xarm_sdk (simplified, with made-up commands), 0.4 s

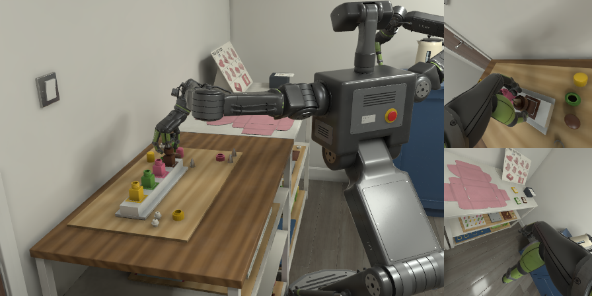R 383 -306 313, 0 0 -100, 100 0 0, 96, tips 15 -12 123, 21 106 124, 4 106 125, -13 107 122, -28 104 102. L 293 601 114, 1 0 -100, 24 -97 1, 44, tips 15 -17 124, 24 -77 126, 7 -77 125, -9 -40 66, -21 -39 60. Base. Camera -1220 925 707, 88 -31 -36, -34 -94 -3
right.set_servo_cartesian([383.4, -306.0, 313.4, 180.0, 0.0, 89.9])
right.set_gripper_position(850)
right.move_thumb(14.9, -12.0, 123.1)
right.move_index(21.1, 105.6, 124.2)
right.move_middle(3.9, 106.3, 125.3)
right.move_ring(-12.6, 106.7, 121.6)
right.move_little(-28.2, 104.3, 102.2)
left.set_servo_cartesian([293.4, 600.5, 113.9, 179.7, -0.8, 13.8])
left.set_gripper_position(392)
left.move_thumb(15.3, -17.4, 124.4)
left.move_index(23.5, -76.6, 125.6)
left.move_middle(6.7, -76.7, 125.5)
left.move_ring(-9.5, -40.2, 66.2)
left.move_little(-21.1, -38.8, 59.5)
base.move(0.0, 0.0, 0.0)

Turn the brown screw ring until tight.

right.set_servo_cartesian([383.2, -306.0, 313.5, 180.0, -0.1, 89.9])
left.set_servo_cartesian([293.0, 599.5, 112.3, 179.9, 0.0, 24.1])
left.set_gripper_position(393)
left.move_thumb(15.2, -17.7, 124.4)
left.move_index(23.5, -76.7, 125.6)
left.move_middle(6.7, -76.5, 125.4)
left.move_ring(-9.5, -40.3, 66.2)
left.move_little(-20.9, -38.8, 59.5)
base.move(0.2, 0.1, 0.0)
